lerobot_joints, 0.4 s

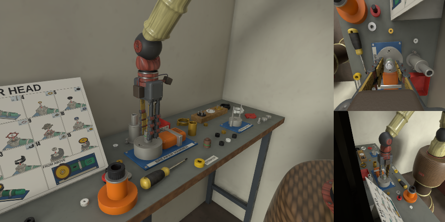R joints 11 18 34 87 0 40 -86, 596 -109 92, 0 0 -100, 96 -27 0, 37. Torso joints 262. Camera 212 401 411, 49 -80 -36, -85 -53 3
{"j1.pos": 11.0, "j2.pos": 17.9, "j3.pos": 34.2, "j4.pos": 87.4, "j5.pos": 0.2, "j6.pos": 40.3, "j7.pos": -85.5, "grip.pos": 28, "t1.pos": 261.6}

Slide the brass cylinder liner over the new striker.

{"j1.pos": 11.1, "j2.pos": 16.7, "j3.pos": 33.4, "j4.pos": 87.6, "j5.pos": 0.1, "j6.pos": 42.0, "j7.pos": -85.6, "grip.pos": 35, "t1.pos": 261.7}
